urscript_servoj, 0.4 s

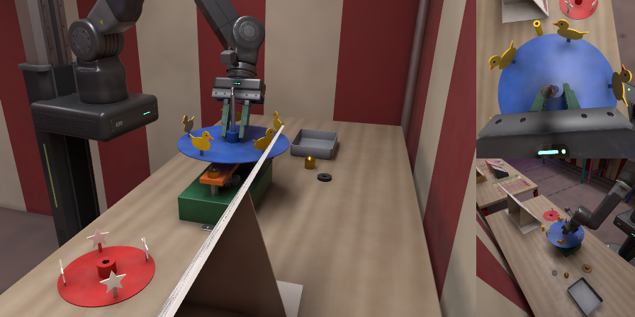R joints 1 49 94 -45 41 -64, 585 -158 147, 7 -46 -88, -99 -15 0, 30. Torso joints 498. Base. Camera 959 -911 426, -40 83 -38, 90 43 -1
servoj([0.0166, 0.8630, 1.6333, -0.7824, 0.7138, -1.1198])
rq_move(186)
set_torso([0.498])
set_base([0.000, 0.000, 0.0000])

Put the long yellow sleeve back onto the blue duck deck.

servoj([0.0154, 0.8565, 1.6320, -0.7768, 0.7210, -1.1266])
rq_move(125)
